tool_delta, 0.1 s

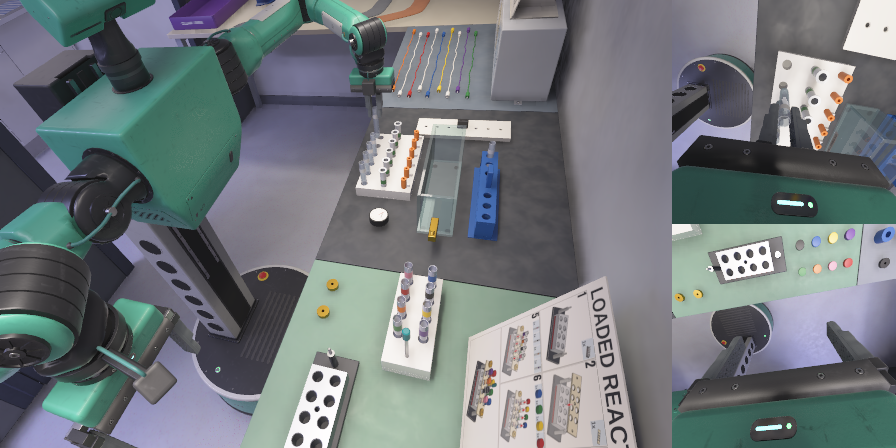R -268 427 149, 0 100 0, -28 0 -96, 110. L 21 601 953, 1 100 -1, 96 -1 -29, 15. Base. Camera 748, -11 74 67, 99 15 0

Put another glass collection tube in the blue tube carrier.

R500500500500500500500 L496518454501500500496 B500500500
